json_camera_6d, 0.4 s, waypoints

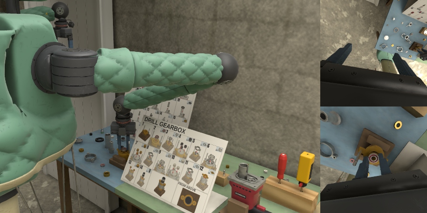R -171 191 1549, -1 95 32, 100 2 -3, 27. L -520 -301 1771, -1 95 32, 81 19 -56, 110. Base. Camera 762, 1 -95 -32
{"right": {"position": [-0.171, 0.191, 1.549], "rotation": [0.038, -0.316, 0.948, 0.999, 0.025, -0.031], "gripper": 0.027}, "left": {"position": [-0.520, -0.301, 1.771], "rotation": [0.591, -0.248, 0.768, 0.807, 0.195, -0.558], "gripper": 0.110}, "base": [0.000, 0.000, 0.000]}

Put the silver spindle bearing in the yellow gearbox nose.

{"right": {"position": [-0.172, 0.199, 1.552], "rotation": [0.037, -0.317, 0.948, 0.999, 0.024, -0.031], "gripper": 0.000}, "left": {"position": [-0.520, -0.301, 1.771], "rotation": [0.591, -0.248, 0.768, 0.807, 0.194, -0.558], "gripper": 0.110}, "base": [0.000, 0.000, 0.000]}
